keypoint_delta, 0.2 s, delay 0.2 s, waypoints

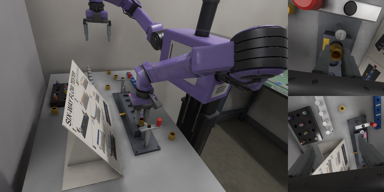R -207 203 833, 0 100 0, 97 0 25, 94. L 33 447 532, 1 100 0, -94 1 -34, 27. Base. Camera 534, 5 53 85, 100 -10 0

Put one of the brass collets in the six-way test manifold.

R501499501499500499499501498 L501520499507500504488501497 B500500500
